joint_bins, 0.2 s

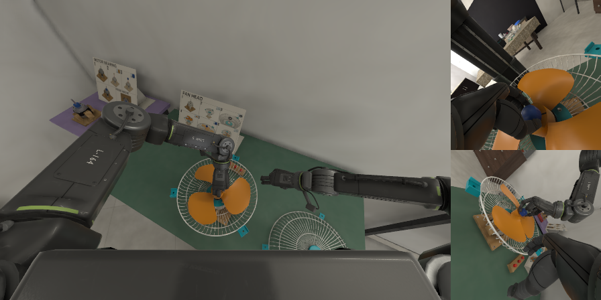R joints 77 72 -123 126 33 -14 5, 368 -194 212, 29 2 -96, 25 96 10, 64, tips 13 1 105, 19 77 106, 6 78 106, -8 34 56, -18 33 50. L joints 82 9 -124 83 -57 72 54, 359 28 185, -1 0 -100, 100 -9 -1, 22, tips 21 -21 104, 19 -58 105, 4 -54 105, -9 -35 47, -18 -35 43. Torso joints 868. Base. Head 0 54. Camera 126 -6 788, 58 0 -81, 0 -100 0

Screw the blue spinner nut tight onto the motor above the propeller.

128 128 128 128 128 128 128 202 128 128 128 128 128 128 128 128 128 128 128 128 128 128 128 128 128 128 128 128 128 128 23 126 128 128 128 128 128 128 128 128 128 128 128 128 128 128 128 128 128 128 128 128
